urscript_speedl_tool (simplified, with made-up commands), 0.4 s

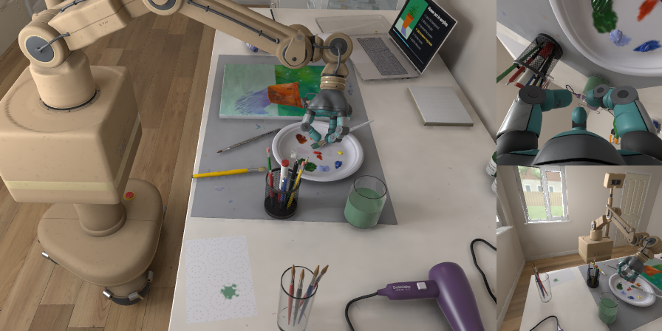R 201 660 786, -10 76 -64, 100 8 -5, 24, tips 0 -22 110, 19 11 109, -19 11 109. Camera 788, 1 69 72, 100 -1 0

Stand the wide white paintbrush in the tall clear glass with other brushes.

speedl(in_tool([0.110, 0.045, -0.050, -0.13, 0.66, 0.13]), a=5)
rq_move(209)
set_thumb([0.000, 0.000, 0.000])
set_index([0.000, 0.000, 0.000])
set_middle([0.000, 0.000, 0.000])
